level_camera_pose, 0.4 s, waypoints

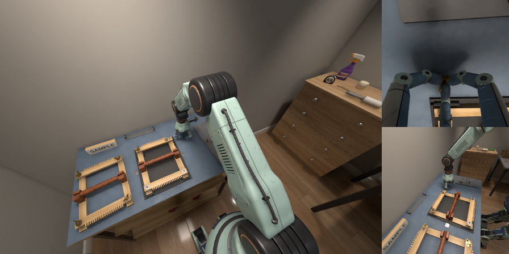R -46 690 541, 3 100 0, -10 0 -100, 9, tips 0 -15 132, 10 6 132, -9 5 132. Base. Camera 710, 0 74 67, 100 0 0
R489673385503600500490500400009t500500500i500500500m500500500 B500500500

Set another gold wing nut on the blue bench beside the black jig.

R489677385503600500491501400000t500505497i495494495m503496497
